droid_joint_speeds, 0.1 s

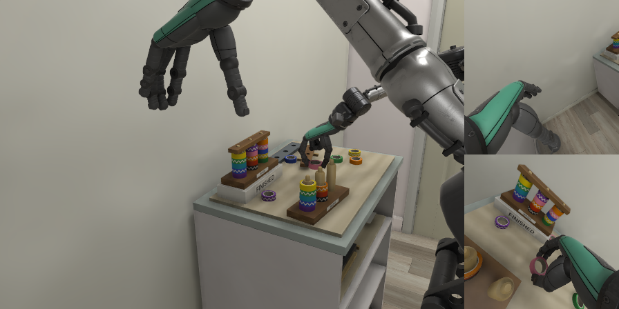R joints 80 63 -93 117 41 -59 67, 502 -205 86, 1 0 -100, 100 3 1, 34, tips 15 21 124, 24 69 125, 6 70 125, -9 40 62, -20 39 55. L joints 13 87 34 108 89 -95 16, 406 436 422, 0 0 -100, -100 0 0, 96, tips 15 12 123, 21 -106 124, 4 -106 125, -13 -107 122, -28 -104 102. Torso joints 276. Base. Camera 105 811 532, 53 -77 -36, -83 -55 -5

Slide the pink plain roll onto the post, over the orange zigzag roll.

[0.27, -0.14, 0.22, 0.39, 0.23, -0.66, 0.27, 0.80, 0.000, 0.009, -0.010, 0.000, 0.000, 0.000, -0.007, -0.012, -0.001, 0.001, -0.003, -0.027, -0.004, 0.000, -0.015, 0.00, 0.00, 0.00, 0.00, 0.00, 0.00, 0.00, 0.00, 0.000, 0.000, 0.000, 0.000, 0.000, 0.000, 0.000, 0.000, 0.000, 0.000, 0.000, 0.000, 0.000, 0.000, 0.000, -0.001, 0.000, 0.000, 0.00]
